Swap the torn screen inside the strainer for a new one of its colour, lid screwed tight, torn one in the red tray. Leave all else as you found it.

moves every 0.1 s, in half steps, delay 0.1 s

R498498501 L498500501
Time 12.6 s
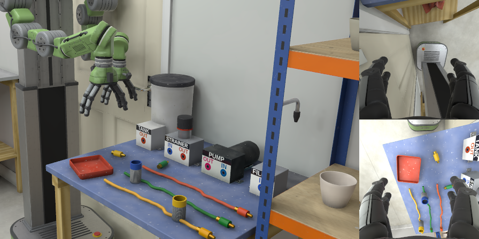C518 R439613626500600500580500560126t518426647i518574647m482574647r482426647e381566675 L436635742500600500420500440126t518574647i518426647m482426647r482574647e393592803

B500499501
B500496503
B501493506
B501489509
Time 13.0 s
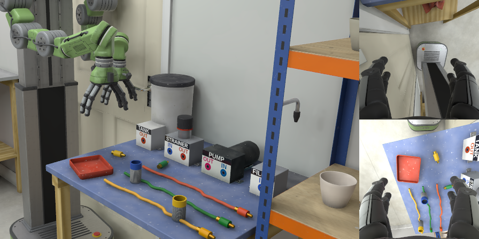C518 R439613626500600500580500561126t518426647i518574647m482574647r482426647e381566675 L436636742500600500420500439126t518574647i518426647m482426647r482574647e393592802

B502485513
B502481516
B503478518
B503474521
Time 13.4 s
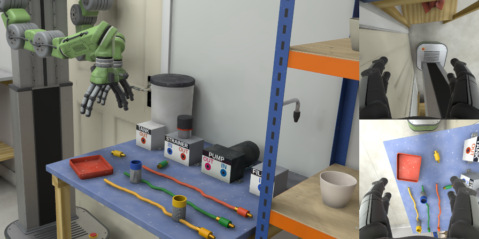C518 R440613624500600500577500564126t518426647i518574647m482574647r482426647e380566671 L431636740500600500423500436126t518574647i518426647m482426647r482574647e387592799

B503471525
B504468528
B504465530
L497498500 B505461532
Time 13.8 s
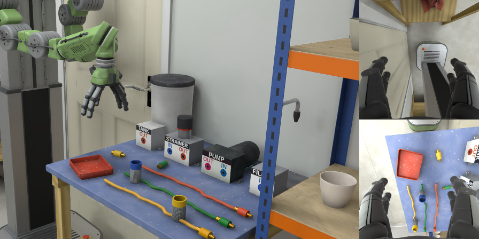C518 R441613622500600500572500570126t518426647i518574647m482574647r482426647e378566664 L424636736500600500428500430126t518574647i518426647m482426647r482574647e375592793

B505458535
B506455538
R496500498 B506453540
B507450542
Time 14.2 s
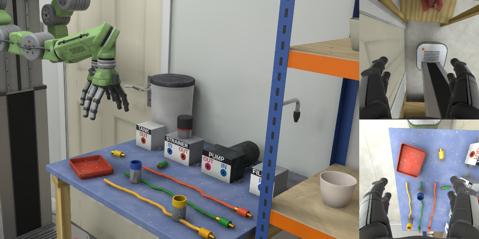C518 R442613619500600500565500576126t518426647i518574647m482574647r482426647e376566654 L414635731500600500435500424126t518574647i518426647m482426647r482574647e360592781

B507448544
B508445547
B508442549
B509440550
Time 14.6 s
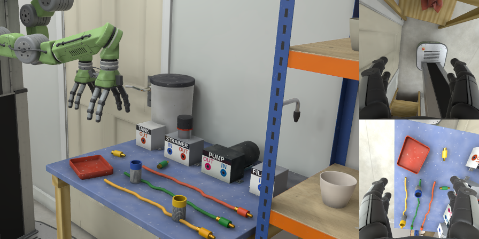C518 R445613614500600500553500585126t518426647i518574647m482574647r482426647e374566641 L401635721500600500447500415126t518574647i518426647m482426647r482574647e342592765

B509439551
B509438553
B509435555
B510434556
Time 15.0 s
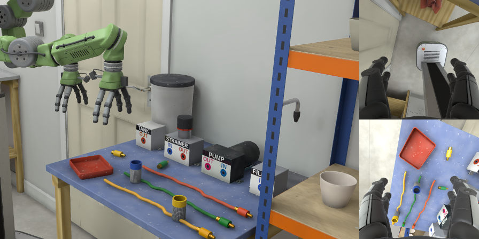C518 R449613610500600500541500591126t518426647i518574647m482574647r482426647e375566625 L390635709500600500460500409126t518574647i518426647m482426647r482574647e324592742

B510433557
B510432558
B510431558
B511430559
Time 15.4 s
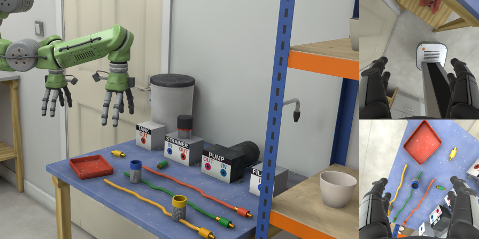C518 R455613605500600500522500598126t518426647i518574647m482574647r482426647e379566608 L378635692500600500478500402126t518574647i518426647m482426647r482574647e308592715

B511430559
B511430560
B510430560
B510429560
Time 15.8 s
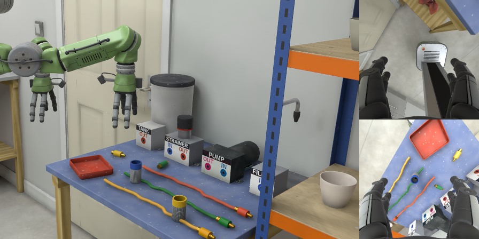C518 R460613602500600500507500600126t518426647i518574647m482574647r482426647e386566591 L371635676500600500494500400126t518574647i518426647m482426647r482574647e297592683

B510430559
B511430559
B511431558
B510432558
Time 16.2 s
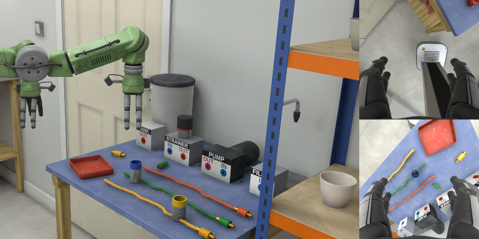C518 R467613600500600500486500599126t518426647i518574647m482574647r482426647e395566576 L365635654500600500514500401126t518574647i518426647m482426647r482574647e291592651

B510434557
B510434556
B509435554
B509437553
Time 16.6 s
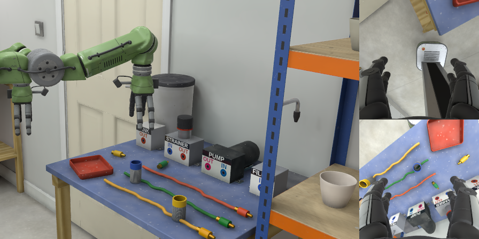C518 R473613599500600500472500596126t518426647i518574647m482574647r482426647e407566563 L364635637500600500529500404126t518574647i518426647m482426647r482574647e292592619

B509439552
B508441550
B508443548
B508446546
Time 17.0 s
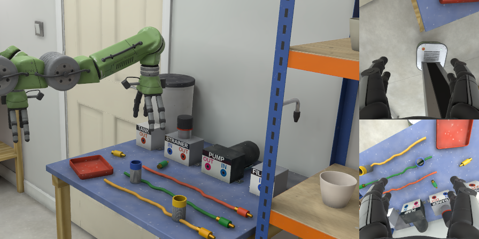C518 R480613599500600500455500589126t518426647i518574647m482574647r482426647e419566553 L365635617500600500545500411126t518574647i518426647m482426647r482574647e297592590

B507448544
B506451542
B506453540
B506456538
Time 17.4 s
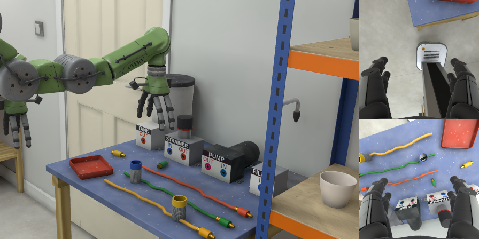C518 R485613600500600500444500583126t518426647i518574647m482574647r482426647e431566546 L369635603500600500556500417126t518574647i518426647m482426647r482574647e305592567

B506459535
B505462532
B504465529
B504468526
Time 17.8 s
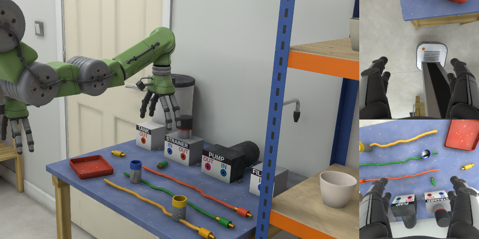C518 R489613602500600500436500577126t518426647i518574647m482574647r482426647e441566542 L373635593500600500564500423126t518574647i518426647m482426647r482574647e313592549

B503472524
B503475521
B502479518
B502482515
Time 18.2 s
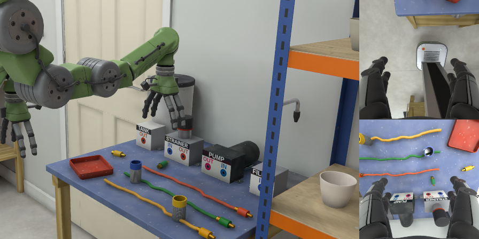C518 R491613602500600500431500572126t518426647i518574647m482574647r482426647e448566540 L377635586500600500570500428126t518574647i518426647m482426647r482574647e320592537

B501486512
B501489509
B501493505
hold
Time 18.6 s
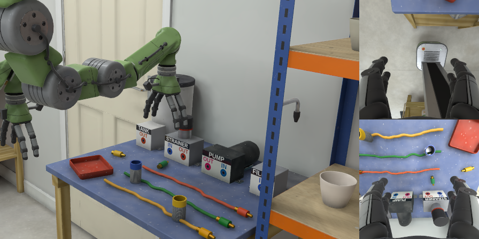C518 R492613603500600500428500570126t518426647i518574647m482574647r482426647e452566539 L378635582500600500572500430126t518574647i518426647m482426647r482574647e324592531

hold
hold
hold
hold
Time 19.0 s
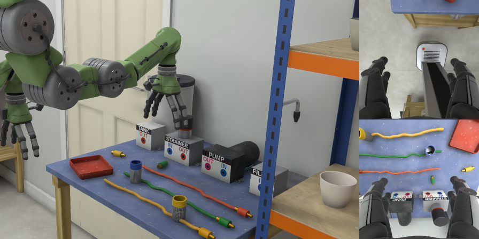C518 R492613603500600500428500570126t518426647i518574647m482574647r482426647e452566539 L378635582500600500572500431126t518574647i518426647m482426647r482574647e324592531

hold
R498500501500512500500t500502500i500499500m500499500r500501500 L505496509500480500500t500498500i500502500m500502500r500498500
R496500508500528500500t500507500i500493500m500493500r500507500 L512490524500456500500t500493500i500507500m500507500r500493500
R494498515500544500500t500512500i500488500m500488500r500512500 L525484542500430500500t500488500i500512500m500512500r500488500
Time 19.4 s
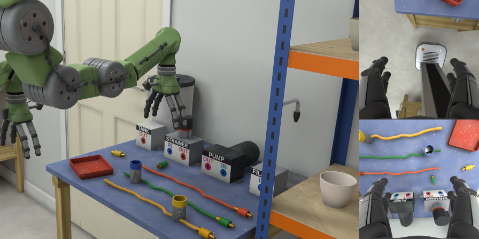C518 R492613604500600500433500574126t518428647i518573647m482573647r482427647e452566539 L379635584500600499579500438126t518572647i518428647m482428647r482572647e325592531

R491498520500554500500t500511500i500489500m500489500r500511500 L536480561500410500500t500489500i500511500m500511500r500489500
R489502525500558500500t500508499i500490499m500490499r500510499e501502510 L544474575500402500500t500492500i500511500m500511500r500489500e568496563
R486502530502560499500t500505500i500489500m500489500r500511500 L551470583502400499500t500494500i500511500m500511500r500489500
R484500534502562499500t500505500i500489500m500489500r500511500 L552468584503402500500t500495500i500511500m500511500r500489500
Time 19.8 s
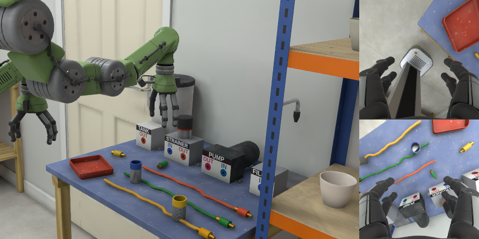C518 R490613609500600500467500594100t518441647i518558647m482558647r482442647e452566543 L387630598500600499600500500101t518559647i518442647m482442647r482558647e338593542

R482500538500562500500t500506500i500495500m500495500r500505500 L552468584503402500500t500495500i500511500m500511500r500489500
R484498537500560500500t500507500i500496500m500496500r500504500 L552466584502400499500t500493500i500511500m500511500r500489500
R486500533502560499500t500501500i500495500m500495500r500505500 L551468583502402499500t500492500i500511500m500511500r500489500
R486500527502560499500t500512501i500475498m500475498r500525498 L548470580502402499500t500491500i500510500m500510500r500490500
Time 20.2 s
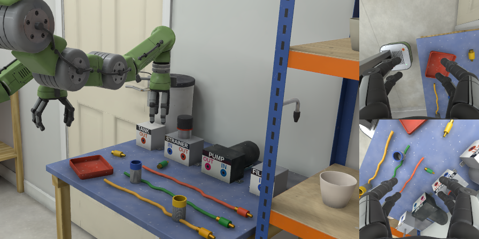C518 R487614617500600499512501599085t518449647i518550647m482550647r482450647e452563549 L398624617500600499573501568079t518551647i518456647m482456647r482544647e352590559

R489498522503560500500t500501500i500499500m500499500r500501500 L546470574502402499500t500491500i500505500m500505500r500495500
R490498516503560500500t500502500i500506500m500506500r500494500 L540474563502400499500t500491500i500503500m500503500r500497500
R492500512502560499500t500498499 L532480548503404500500t500496500
R494498505500550500500 L521486532503422500500t500493499i500516497m500516497r500484497
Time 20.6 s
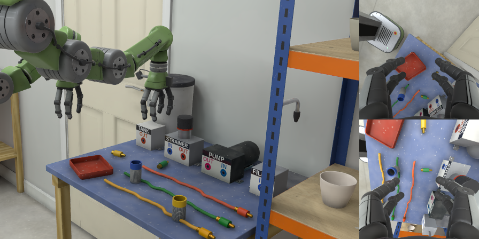C518 R484614623500600500554500584077t518452647i518545647m482545647r482455647e451560552 L408619633500600499508501600061t518540647i518463647m482463647r482537647e363584574

R497498500500534500500 L511490517502444499500t500498500i500501500m500501500r500499500
R497498497500518500500 L504494505502470499500t500498500
Li500493501m500493501r500507501
hold
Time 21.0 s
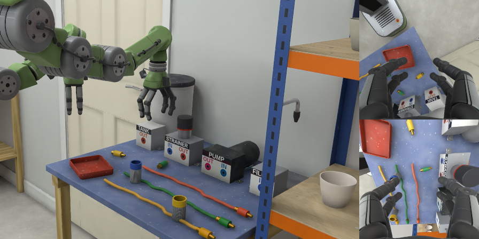C518 R484614624500600499572500570079t518452646i518548647m482548647r482452647e451559554 L410617637500600500473500596055t518537647i518466647m482466647r482534647e367582579

L500498497
L500498497500500500500
hold
R499498493
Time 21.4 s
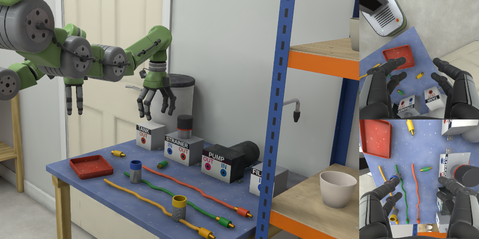C518 R484614624500600500571500570079t518452646i518548647m482548647r482452647e451559554 L410617637500600500473500596056t518536647i518464647m482464647r482536647e367582579

R498496491
hold
hold
hold
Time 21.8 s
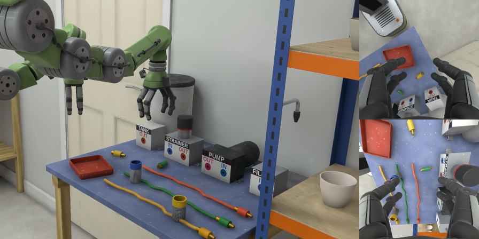C518 R484614623500600500571500570079t518452646i518548647m482548647r482452647e451560553 L410617637500600500473500596056t518536647i518464647m482464647r482536647e367582579

hold
B505500501
B514499502
B524497503
B533496503
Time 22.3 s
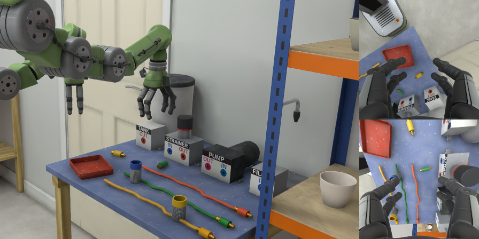C518 R485613624501600500571500570079t518452646i518548647m482548647r482452647e453559556 L410617638500600500473500596056t518536647i518464647m482464647r482536647e369582581

B540495504
B544495505
B545495506
B543496505
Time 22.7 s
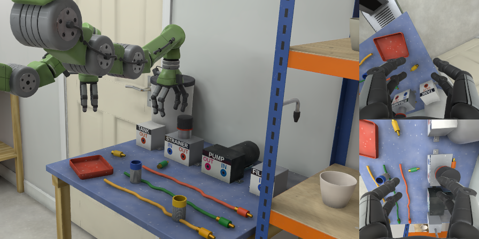C518 R497614637500600499570500571079t518452646i518548647m482548647r482452647e465559567 L423617650500600500471500596056t518536647i518464647m482464647r482536647e381582592

B537496504
B529497503
B520498503
B510499501
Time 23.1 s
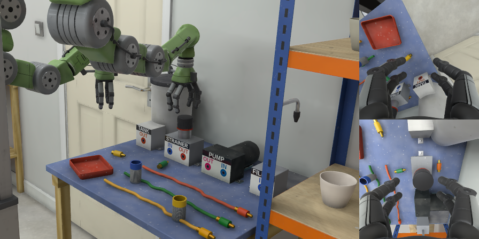C518 R508614650500600499569500572079t518452646i518548647m482548647r482452647e476560578 L434618662500600500470500595056t518536647i518464647m482464647r482536647e391582602

hold
hold
hold
hold
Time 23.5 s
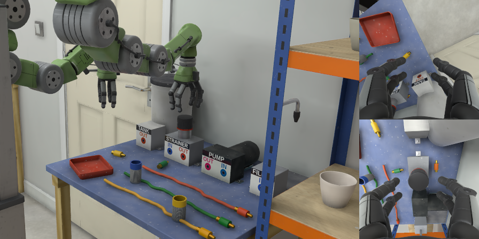C518 R509614651500600500569500572079t518452646i518548647m482548647r482452647e478560580 L435617663500600500470500595056t518536647i518464647m482464647r482536647e393582603

hold
hold
hold
hold
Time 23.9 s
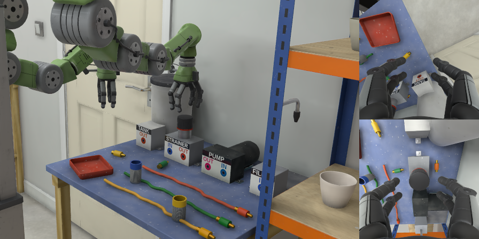C518 R509614651500600499569500572079t518452646i518548647m482548647r482452647e478559581 L435617663500600500470500595056t518536647i518464647m482464647r482536647e394582604

hold
R499512493500506500500t500502500i500499500m500499500r500501500
R502528493500512500500t500506500i500495500m500495500r500505500
R502542493501514502500
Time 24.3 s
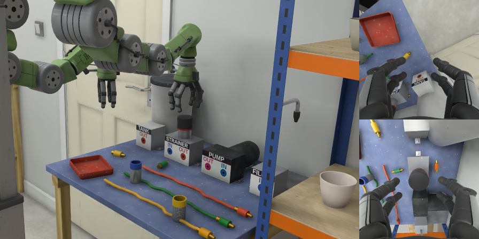C518 R509615651500600499570500571079t518453646i518548647m482548647r482452647e478560580 L435617663500600500470500595056t518536647i518464647m482464647r482536647e393582604

R502546493503512500500t500504500i500495500m500495500r500505500
R501542494502508499500t500505500i500495500m500495500r500505500
R499532496i500495500m500495500r500505500
R498522494t500505500i500495500m500495500r500505500
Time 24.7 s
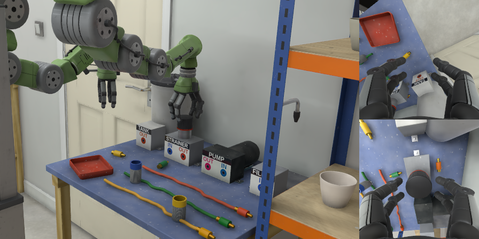C518 R510625651500600500576500565067t518459646i518542647m482542647r482458647e478563579 L435617663500600500470500595056t518536647i518464647m482464647r482536647e394582604

R498512494t500505500i500495500m500495500r500505500
R499504496t500505500i500495500m500495500r500505500
Rt500505500i500495500m500495500r500505500
Rt500505500i500495500m500495500r500505500
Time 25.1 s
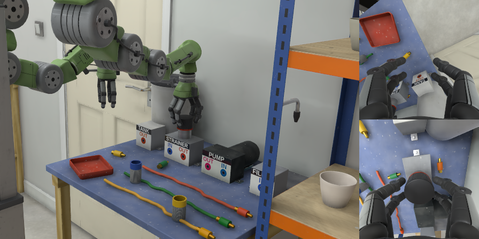C518 R510628650500600500576500565054t518466646i518536647m482536647r482464647e478564579 L435617663500600500470500595056t518536647i518464647m482464647r482536647e393582604

Rt500505500i500495500m500495500r500505500
R499498496t500499500i500495500m500495500r500505500
R499498496500498500500t500499500i500499500m500495500r500501500
R499498496500494500500t500511497i500485496m500486496r500515496
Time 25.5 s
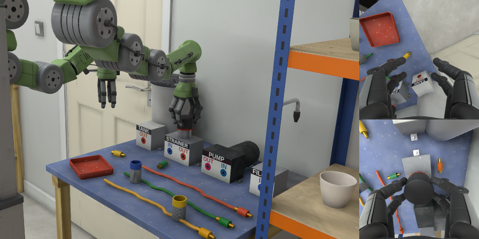C518 R510628651500600500576500565047t518468647i518531647m482531647r482469647e478564579 L435617663500600500470500595056t518536647i518464647m482464647r482536647e393582604

R499498496500478500500t500526492i500466487m500466487r500535487
R499498496500458500500t500537484i500451474m500452473r500550473
R499496496500430500500t499537483i500451472m500451472r500550472
R499496496500404500500i500451473m500452473
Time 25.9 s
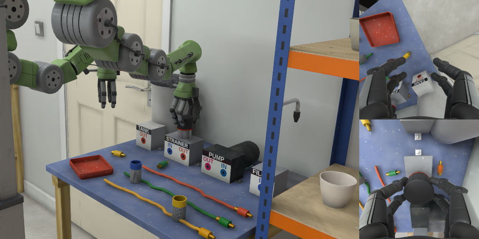C518 R510628651500600500569500573042t519471646i518529646m482528646r482471646e478563579 L435617663500600500470500595056t518536647i518464647m482464647r482536647e393582604

R499496496500392500500t499535484r500549473
R499496496500388500500
R501496494500388500500
R501496494500388500500
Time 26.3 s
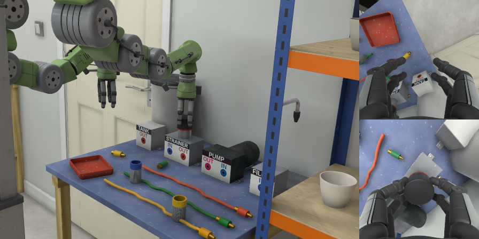C518 R510628651500600500495500600040t520472646i518528646m482528646r482472646e478562580 L435617663500600500470500595056t518536647i518464647m482464647r482536647e393582604

R499496496500388500500
R499496496500388500500
R501496494500388500500
R501496494500388500500
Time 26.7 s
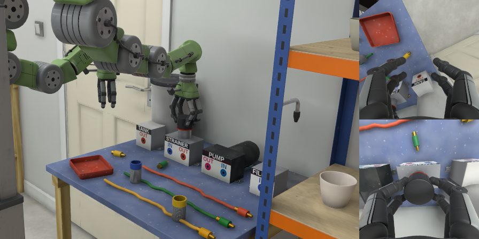C518 R510628651500600500422500563040t520472646i518528646m482528646r482472646e478561580 L435617663500600500470500595056t518536647i518464647m482464647r482536647e393582604

R501496494500388500500
R501496494500388500500
R501496494500388500500
R501496494500390500500
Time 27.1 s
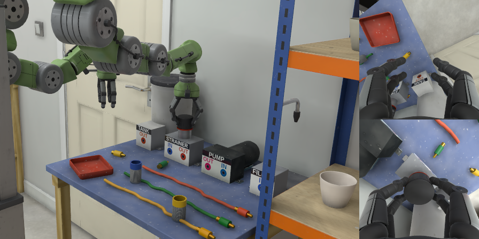C518 R510628651500600499401499485040t520472646i518528646m482528646r482472646e478559580 L435617663500600500470500595056t518536647i518464647m482464647r482536647e393582604

R501496494502390499500
R501496494502388499500
R501496494500388500500
R502496496500388500500
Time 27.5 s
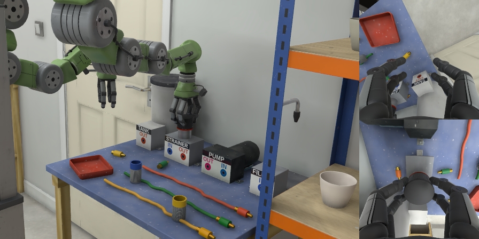C518 R509628650500600500444500417040t520472646i518528646m482528646r482472646e478558580 L435617663500600500470500595056t518536647i518464647m482464647r482536647e393582604

R502496496500388500500e501490502
R501496494500388500500
R502496496500390500500e500496500
R502496496500388500500
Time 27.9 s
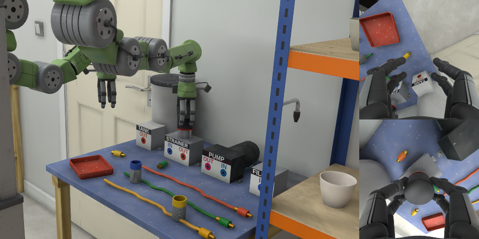C518 R509628650500600499524499403040t520472646i518528646m482528646r482472646e478555580 L435617663500600500470500595056t518536647i518464647m482464647r482536647e393582604

R502496496502388499500e500494500
R502496496502388499500e500502497
R502496496500390500500i501451472m501452473r501548473e500500500
R500496497500390500500t498535484i501451473m501452473r501548473
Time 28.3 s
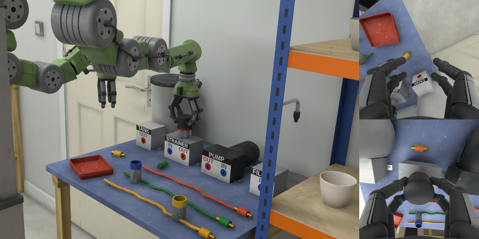C518 R510628650500600500588500452040t520472646i518528646m482528646r482472646e478556580 L435617663500600500470500595056t518536647i518464647m482464647r482536647e393582604

R500496497500404500500i501451473m501452473r501548473e501494502
R499496496500428500500i501451473m501452474r501548473e501504502 Le503498503
R499496496500458500500i501451473m501452474r501548473
R499496496500484500500i501451473m502452474r501548473
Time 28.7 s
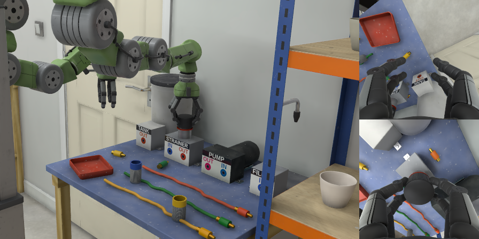C518 R510628650500600500598500519040t519472646i518528646m482528646r482472646e478556580 L435617663500600500470500595056t518536647i518464647m482464647r482536647e393582604

Ri502451473m502452474r502548473
Ri502451473m502452474r502548473
Rt499532486i502455476m502456477r502545477
Rt499515495i501477493m501478493r501522493
R499496496500502500500t500499500i500500501m500500501r500500501
R499496496500504500500i500501500m500501500r500499500
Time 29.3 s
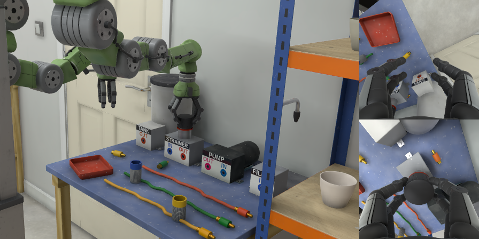C518 R510628650500600500596500526041t519471646i518529646m482528646r482471646e478556580 L435617663500600500470500595056t518536647i518464647m482464647r482536647e393582604

R499498496500506500500t500499500i500501500m500501500r500499500
R499498496500512500500t500499499i500501499m500501499r500499499
R499498496500522500500t500497500i500503500m500503500r500498500
R499498496503542500500t499494500i500507500m500507500r500494500
